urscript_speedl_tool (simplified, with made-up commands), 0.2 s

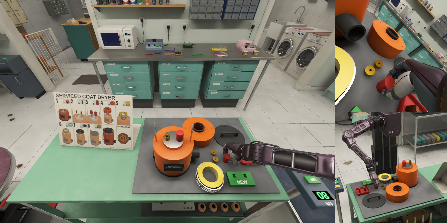R 295 605 348, 0 100 0, -17 0 98, 25, tips 12 19 105, 20 57 106, 5 56 106, -9 34 55, -18 33 50. Base. Camera 653, 0 66 75, 100 0 0

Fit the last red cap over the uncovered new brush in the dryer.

speedl(in_tool([0.000, 0.000, 0.000, 0.00, 0.00, 0.00]), a=5)
rq_move(228)
set_thumb([0.007, 0.065, -0.014])
set_index([-0.001, -0.014, -0.006])
set_middle([0.000, -0.034, -0.009])
set_ring([0.000, 0.000, 0.000])
set_little([0.004, 0.000, -0.006])
set_base([0.000, 0.000, 0.00])
